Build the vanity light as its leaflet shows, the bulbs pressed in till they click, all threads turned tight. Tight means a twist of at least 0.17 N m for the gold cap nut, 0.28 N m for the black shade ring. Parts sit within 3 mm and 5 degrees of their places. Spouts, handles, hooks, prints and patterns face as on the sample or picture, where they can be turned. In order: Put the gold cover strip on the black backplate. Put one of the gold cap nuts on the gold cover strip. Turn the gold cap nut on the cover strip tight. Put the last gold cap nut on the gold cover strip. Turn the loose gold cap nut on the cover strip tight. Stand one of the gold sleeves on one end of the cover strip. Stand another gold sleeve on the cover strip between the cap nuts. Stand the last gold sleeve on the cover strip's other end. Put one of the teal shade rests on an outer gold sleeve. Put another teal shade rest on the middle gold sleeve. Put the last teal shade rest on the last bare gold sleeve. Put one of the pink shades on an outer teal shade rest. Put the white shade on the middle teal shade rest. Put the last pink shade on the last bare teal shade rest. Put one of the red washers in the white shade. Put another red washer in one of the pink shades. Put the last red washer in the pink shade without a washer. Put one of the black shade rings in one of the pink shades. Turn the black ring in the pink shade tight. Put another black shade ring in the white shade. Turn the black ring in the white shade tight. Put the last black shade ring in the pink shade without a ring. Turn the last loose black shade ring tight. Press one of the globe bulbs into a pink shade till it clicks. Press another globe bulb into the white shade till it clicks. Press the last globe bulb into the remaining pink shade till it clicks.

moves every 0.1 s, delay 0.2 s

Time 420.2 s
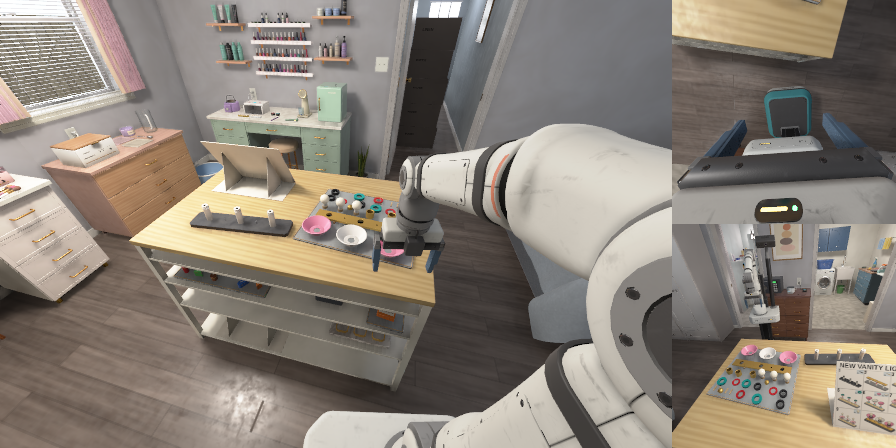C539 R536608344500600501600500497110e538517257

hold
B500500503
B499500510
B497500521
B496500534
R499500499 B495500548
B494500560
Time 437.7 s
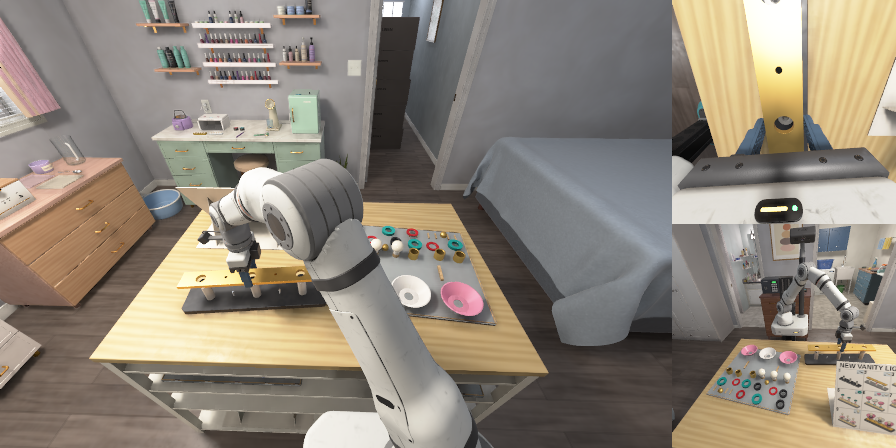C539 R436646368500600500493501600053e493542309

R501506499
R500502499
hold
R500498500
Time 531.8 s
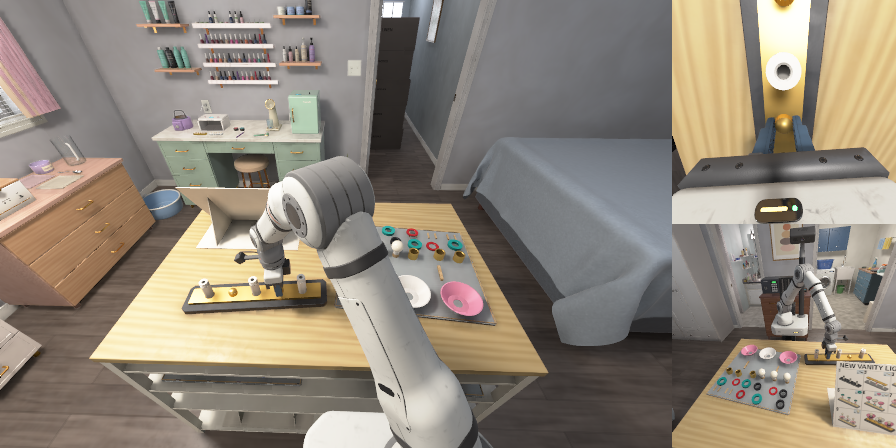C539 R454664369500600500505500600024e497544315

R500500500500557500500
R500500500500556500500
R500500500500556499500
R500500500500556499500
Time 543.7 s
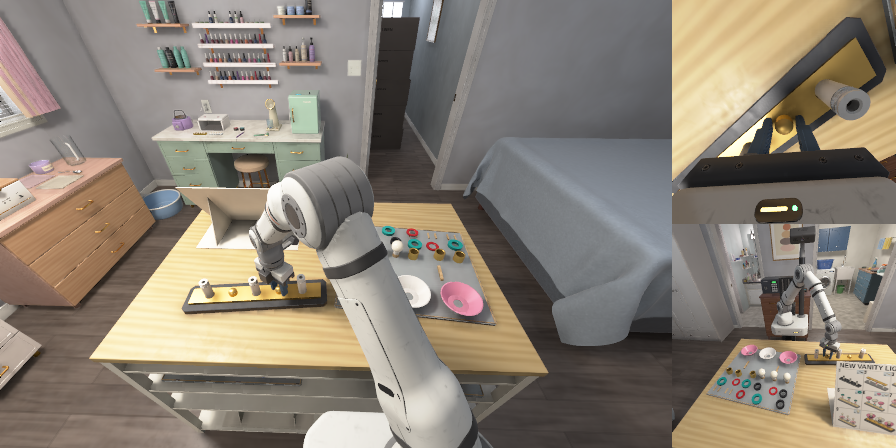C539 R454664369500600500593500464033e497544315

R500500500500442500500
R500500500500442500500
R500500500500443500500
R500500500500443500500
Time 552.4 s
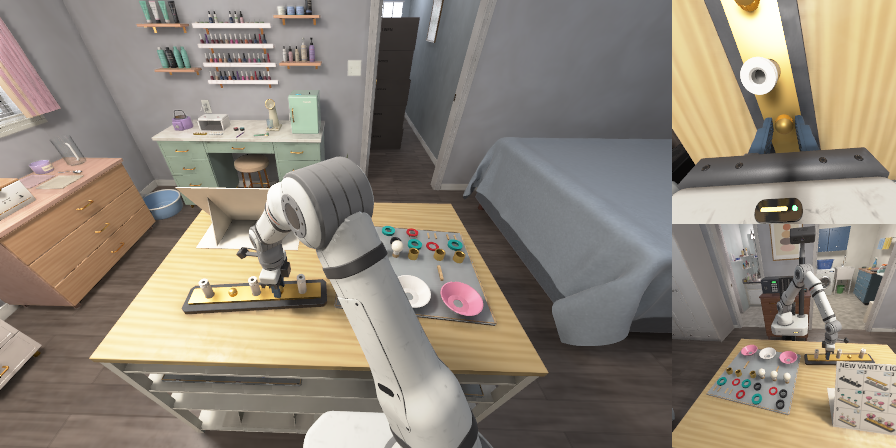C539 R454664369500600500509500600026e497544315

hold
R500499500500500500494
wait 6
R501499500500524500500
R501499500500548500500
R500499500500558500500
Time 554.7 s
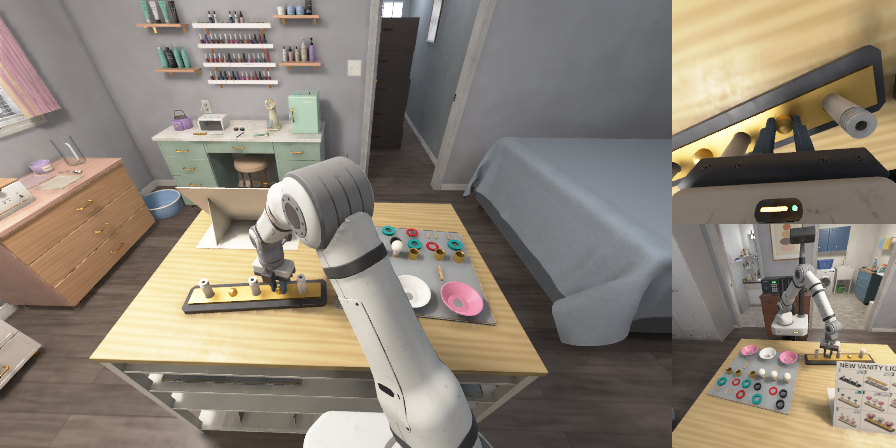C539 R454664369500600500596500471024e497544315

hold
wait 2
R500500499500524500504
R500500499500547500500
R500500500500557499500
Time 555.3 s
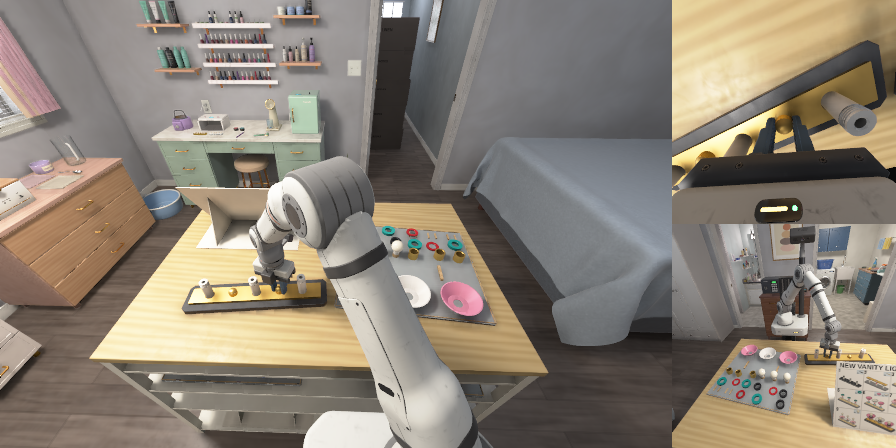C539 R454664369500600500594500466024e497544315

R501500500500558499500
R500500500501558500500
R500500500501558500500
R500500500500558500500
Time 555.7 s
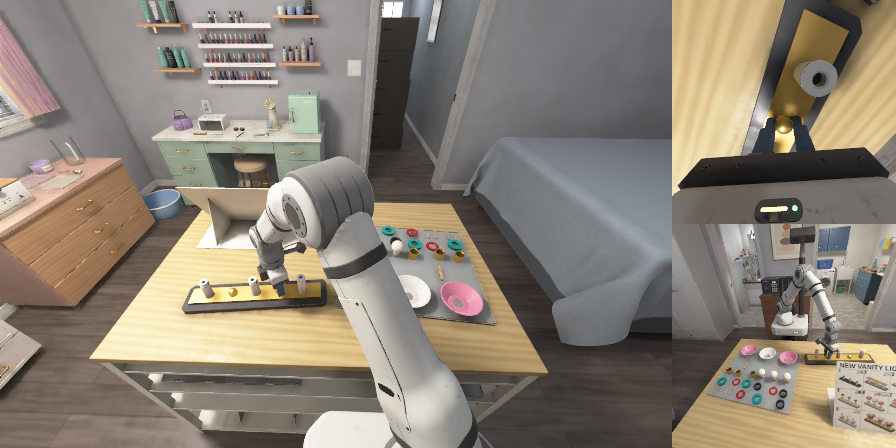C539 R454664369500600500539500408025e497544315

R500500500500554500500
R500500500500536500500
R500500500500518500490
R500500500500511500500
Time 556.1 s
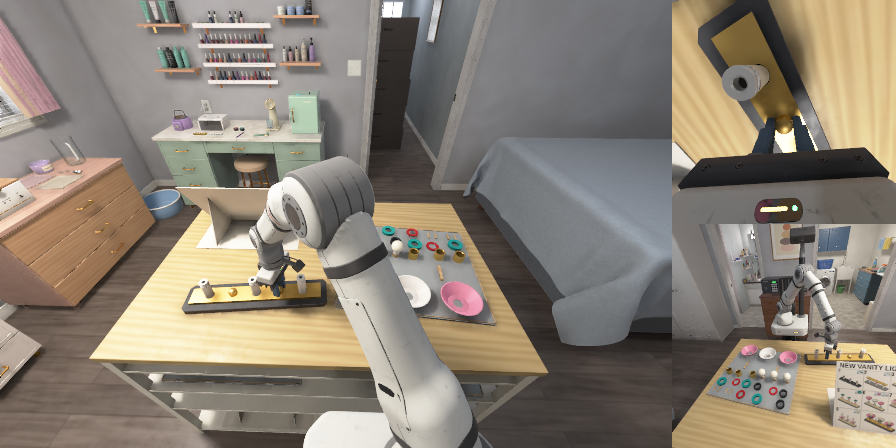C539 R454664369500600500460500408024e497544315

R500500500500510500500
R500500500500507500500
hold
hold
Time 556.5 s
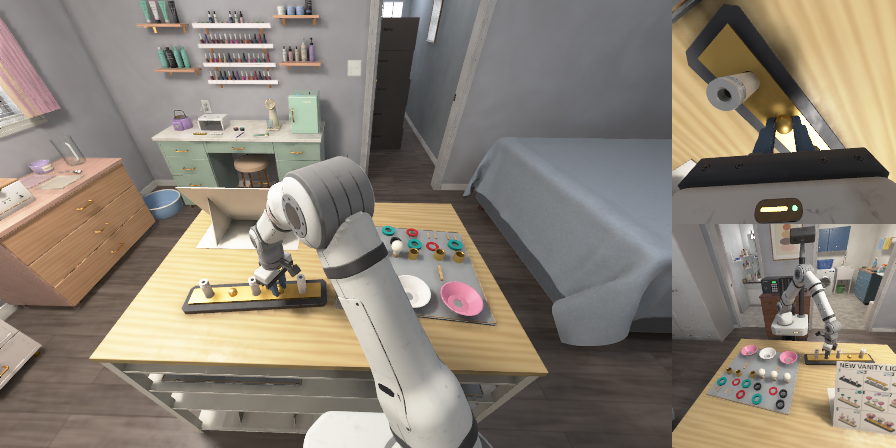C539 R454664369500600500449500414024e497544315

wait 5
R500501500
hold
hold
R500501500500500500510
R500501500500500500509
hold
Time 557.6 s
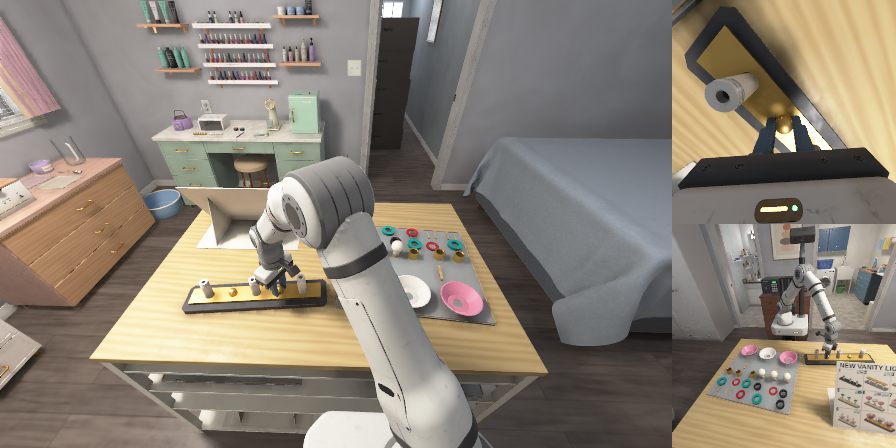C539 R454664369500600500447500415024e497544315

hold
R500499500500487500500
R500499500500465500500
R500500500500449500500
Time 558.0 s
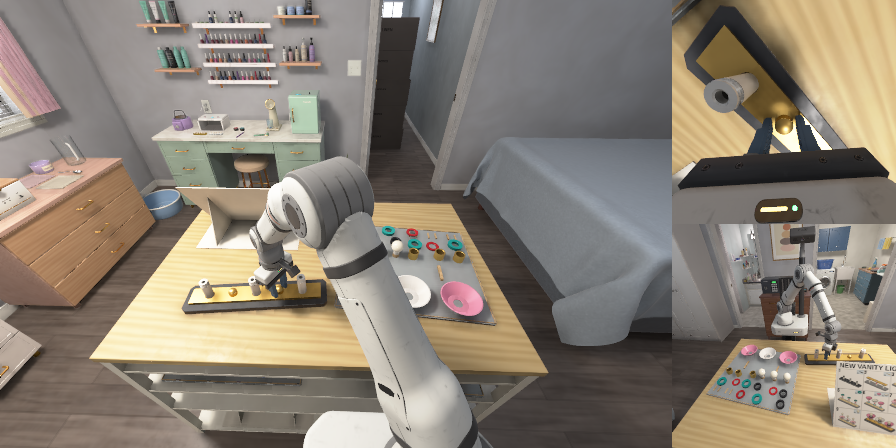C539 R454664369500600500449500414033e497544315

R500500500500444500500
R500500500500443500500
R500499500499442500500
R500500500499442500500
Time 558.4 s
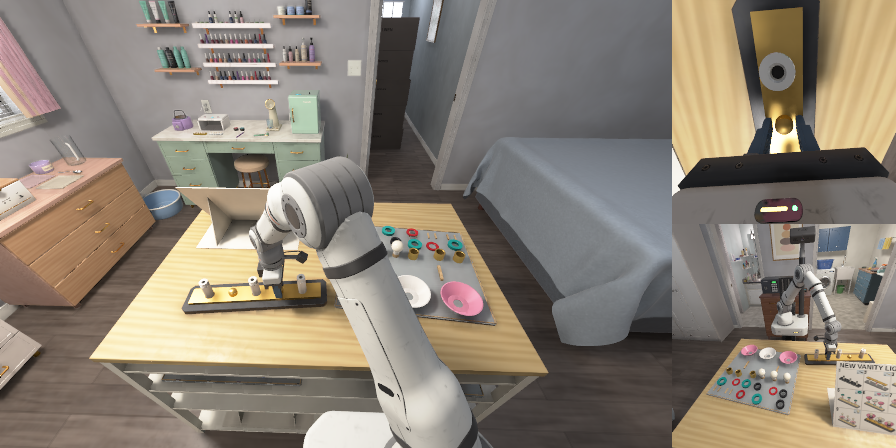C539 R454664369500600500519500402033e497544315

R500500500500443500500
R500500500500443500500
R500500499499443500500
R500500500499443500500
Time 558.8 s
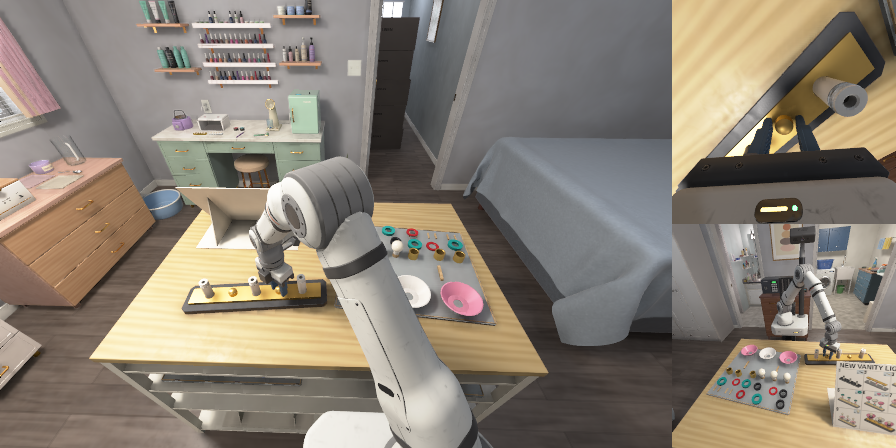C539 R454664369500600500586500449033e497544315

R500500500500443501500
R500500500500443501500
R501500500500443500500
R500500500500442500500
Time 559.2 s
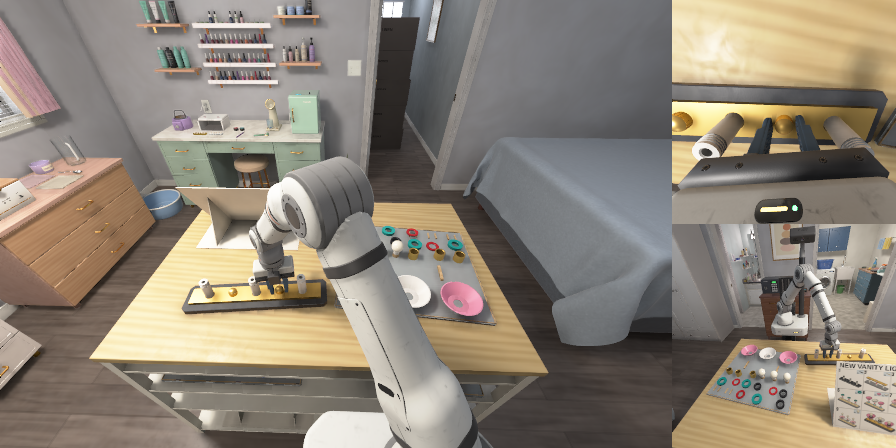C539 R454664369499600500592500539033e497544315

R500499499499442500500
R500499499500443500500
R500500500500443500500
R500500500500455500500
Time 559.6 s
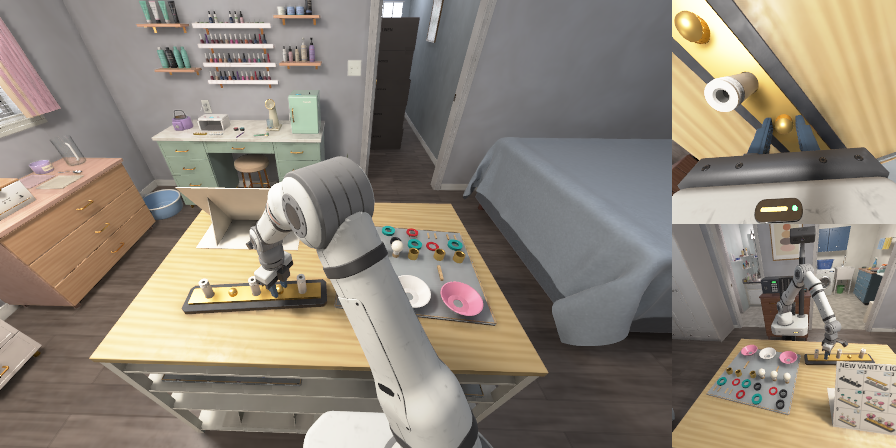C539 R454664369500600500542501591033e497544315

R500500500500478500500
R500500500500494500500
hold
R500500500500500500486
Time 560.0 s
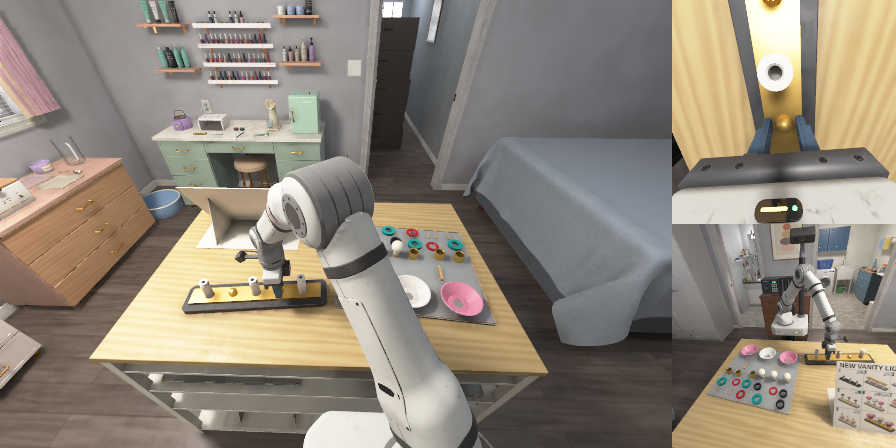C539 R454664369500600500492500600033e497544315

hold
hold
hold
hold
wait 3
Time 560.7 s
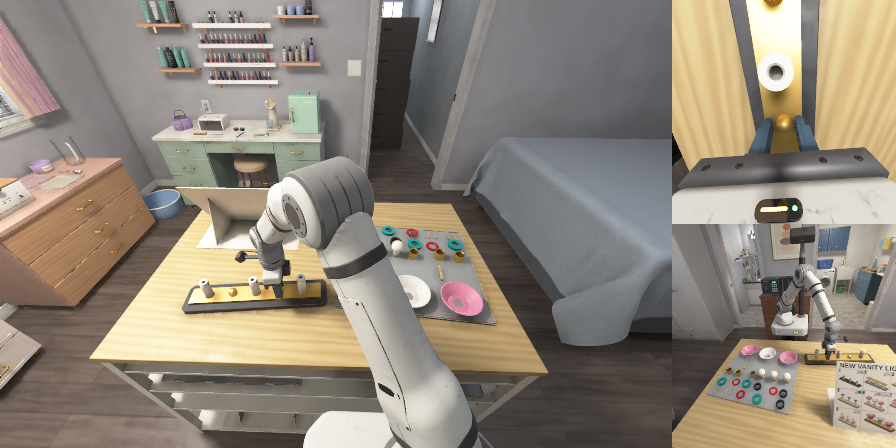C539 R454664369500600500492500600024e497544315

hold
R500500500500500500494
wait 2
R500500500500523500500
R500500500500547500500
R500500500500557500500
R500500500500558499500
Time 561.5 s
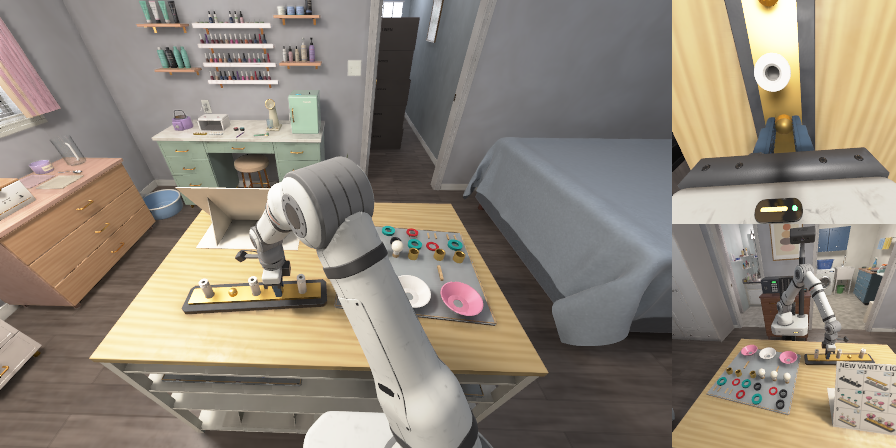C539 R454664369500600500504500600023e497544315

R500500500500558499500
R500500500500558500492
R500500500500558500500
R500500500500555500500
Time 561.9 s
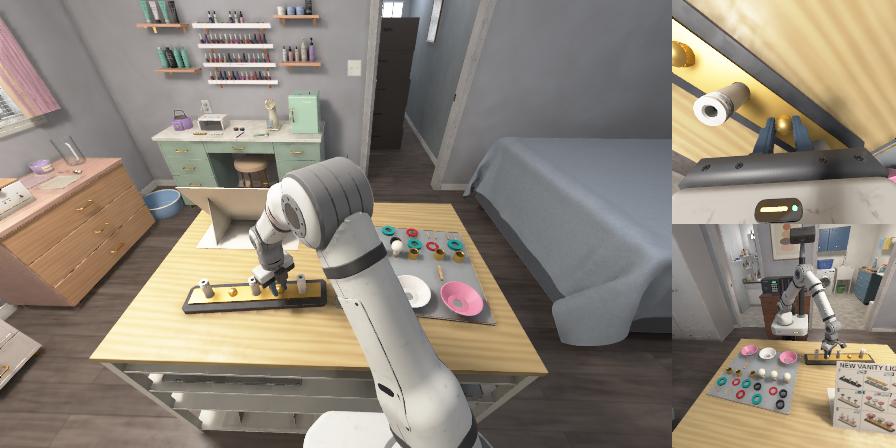C539 R454664369500600500583500556024e497544315

R500500500501537500500
R500500500501518500500
R500500500500510500500
R500500500500509500500
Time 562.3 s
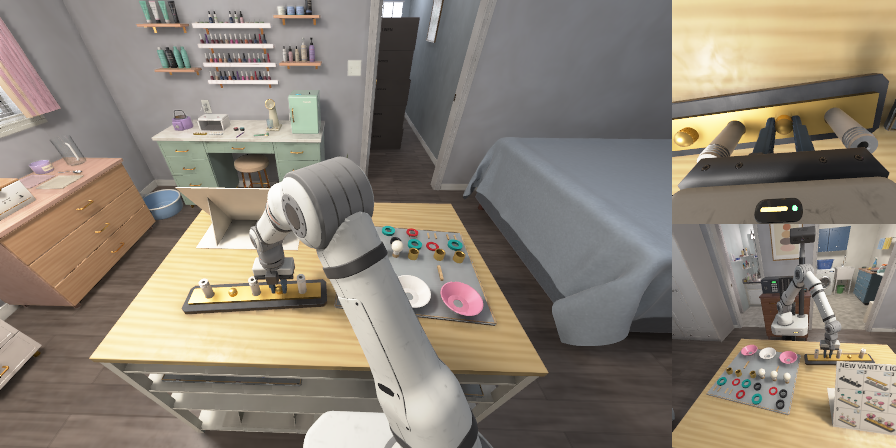C539 R454664369500600500600500495023e497544315

R500500500500507500500
R500500500500503500490
hold
hold
